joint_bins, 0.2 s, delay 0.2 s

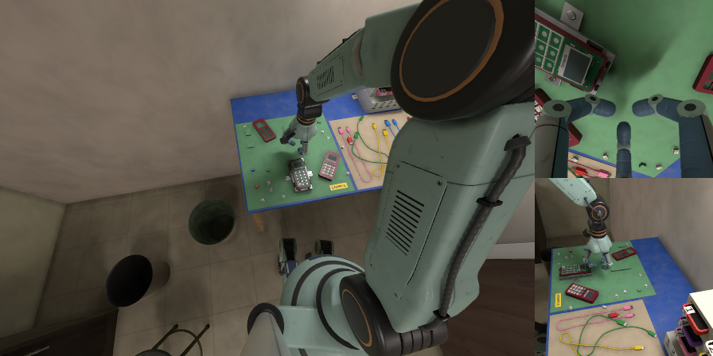R joints -14 23 108 -4 40 3, 433 112 40, -1 0 -100, 97 24 -1, 24, tips 0 -20 132, 18 10 133, -18 10 133. Torso joints 217. Base. Camera 35 213 619, 41 2 -91, 5 -100 0

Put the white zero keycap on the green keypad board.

133 153 81 131 151 85 44 128 128 128 128 128 128 128 128 128 128 128 128 128
